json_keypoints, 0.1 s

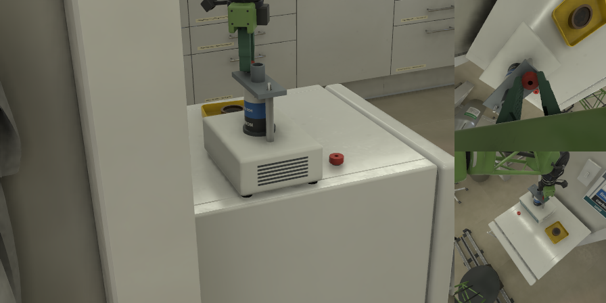R 976 -152 194, 0 0 -100, -70 -71 0, 27. Base. Camera 1713 962 627, -47 -78 -42, -84 54 -4
{"arm": {"points": [976.3, -151.3, 313.6, 992.6, -135.0, 193.6, 959.9, -168.2, 193.7]}, "base": [0.0, 0.0, 0.000]}

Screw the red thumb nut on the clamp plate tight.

{"arm": {"points": [976.5, -151.3, 313.6, 992.6, -143.0, 193.6, 960.1, -160.2, 193.7]}, "base": [0.0, 0.2, 0.000]}
